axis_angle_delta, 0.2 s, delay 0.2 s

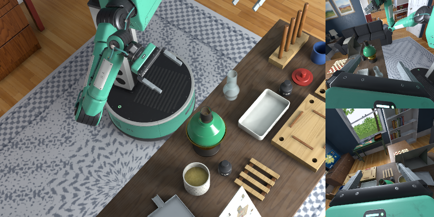R 453 -499 525, 93 -16 -33, -23 -95 -20, 110. L 562 10 411, -30 -90 -31, -83 40 -38, 110. Base. Camera 895 -1248 1738, -29 44 -85, 91 41 -10

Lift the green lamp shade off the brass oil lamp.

right position: -0.2 -1.1 -0.4; rotation: 0.97 -0.17 0.16 0.6
left position: -0.2 -1.1 0.1; rotation: 0.98 -0.17 -0.13 0.6
base: -0.6 -4.7 -5.5
